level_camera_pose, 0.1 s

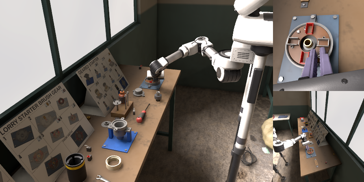R 112 752 1579, 3 73 68, 100 0 -5, 8. Base. Camera 793, -1 47 88, 100 3 0
R528688645503573568600500495008 B500500500

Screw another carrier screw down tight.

R528689645504574568600501493000
